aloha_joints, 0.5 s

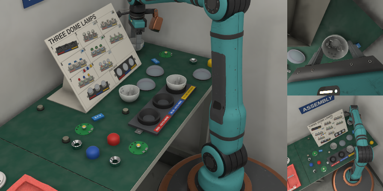R joints 9 5 105 4 69 104, 689 -81 862, 3 6 -100, 92 -40 0, 77. Camera -503 890 1612, 63 -54 -57, -65 -76 0
[0.148, 0.082, 1.829, 0.062, 1.210, 1.816, 0.70]

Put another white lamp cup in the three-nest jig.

[0.179, -0.134, 2.013, 0.137, 1.222, 1.857, 0.67]
